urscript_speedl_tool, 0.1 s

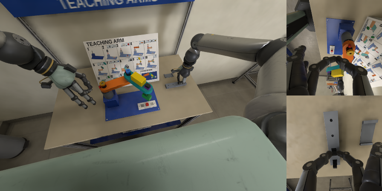R 281 615 492, 0 100 0, -21 0 98, 9, tips 0 -14 146, 23 100 132, 0 13 147, -23 102 129. L -243 376 256, 40 91 9, -23 0 97, 0, tips 0 11 141, 23 -80 145, 0 -1 142, -23 -79 145. Base. Camera 1488, 0 86 51, 100 0 0

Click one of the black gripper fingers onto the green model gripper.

speedl(in_tool([0.000, 0.000, 0.000, 0.00, 0.00, 0.00]), a=5) # right
rq_move(255) # right
set_thumb([0.000, 0.036, -0.015]) # right
set_index([0.000, -0.036, 0.031]) # right
set_middle([0.000, -0.051, -0.025]) # right
set_ring([0.000, -0.025, 0.015]) # right
speedl(in_tool([0.000, 0.000, 0.000, 0.00, 0.00, 0.00]), a=5) # left
rq_move(255) # left
set_thumb([0.000, 0.047, 0.020]) # left
set_index([0.000, 0.000, 0.000]) # left
set_middle([0.000, -0.069, 0.037]) # left
set_ring([0.000, 0.000, 0.000]) # left
set_base([0.000, 0.000, 0.00])
